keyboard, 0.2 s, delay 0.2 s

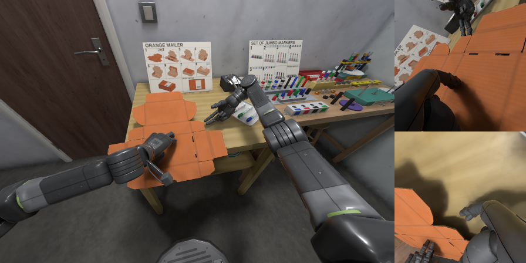R 72 381 482, -79 7 -61, -11 96 26, 96, tips 15 -12 123, 24 106 124, 6 107 126, -10 40 66, -22 39 60. L -114 443 317, -8 93 36, -47 28 -83, 96, tips 16 13 123, 24 -106 124, 6 -106 125, -10 -40 67, -22 -39 60. Base. Head -12 36. Camera 1266, 2 72 70, 100 -3 0

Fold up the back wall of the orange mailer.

R> a41 r1 s11 i1 L> a1 thumb 1 -1 0
